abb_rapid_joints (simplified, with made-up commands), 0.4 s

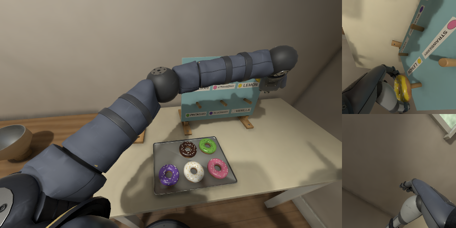R joints 50 68 -4 137 19 -102 138, 473 -429 471, 100 2 -1, 2 -100 -3, 96, tips 15 -12 123, 21 106 124, 4 106 125, -13 107 122, -28 104 102. L joints 99 -5 -83 59 54 -62 -106, 733 -130 313, 99 -11 -2, 5 32 95, 69, tips 15 -4 125, 24 -87 125, 6 -89 125, -10 -41 61, -21 -40 55. Torso joints 595. Head 24 42. Camera 127 34 533, 68 30 -67, 41 -91 0
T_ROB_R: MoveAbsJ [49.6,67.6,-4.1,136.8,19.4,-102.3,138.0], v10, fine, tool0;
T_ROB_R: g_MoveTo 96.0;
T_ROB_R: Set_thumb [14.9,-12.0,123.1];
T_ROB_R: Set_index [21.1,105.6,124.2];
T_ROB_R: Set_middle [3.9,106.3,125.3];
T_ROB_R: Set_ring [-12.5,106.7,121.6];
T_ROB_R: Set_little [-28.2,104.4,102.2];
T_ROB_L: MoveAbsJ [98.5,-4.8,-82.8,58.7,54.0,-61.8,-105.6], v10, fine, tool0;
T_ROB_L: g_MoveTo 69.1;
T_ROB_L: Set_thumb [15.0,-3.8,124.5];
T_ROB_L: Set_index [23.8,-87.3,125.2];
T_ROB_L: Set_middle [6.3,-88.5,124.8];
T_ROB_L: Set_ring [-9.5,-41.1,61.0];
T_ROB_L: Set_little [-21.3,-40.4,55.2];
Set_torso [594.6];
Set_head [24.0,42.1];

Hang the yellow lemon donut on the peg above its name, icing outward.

T_ROB_R: MoveAbsJ [49.3,67.6,-4.1,136.9,19.2,-102.2,138.1], v10, fine, tool0;
T_ROB_L: MoveAbsJ [98.9,-4.2,-85.3,57.4,55.3,-59.1,-106.2], v30, fine, tool0;
T_ROB_L: g_MoveTo 54.1;
T_ROB_L: Set_thumb [15.4,-6.1,124.9];
T_ROB_L: Set_index [23.8,-85.2,125.2];
T_ROB_L: Set_middle [6.3,-85.2,124.7];
T_ROB_L: Set_ring [-9.7,-40.5,61.3];
T_ROB_L: Set_little [-21.0,-40.4,55.2];
Set_torso [595.8];
Set_head [23.8,42.1];
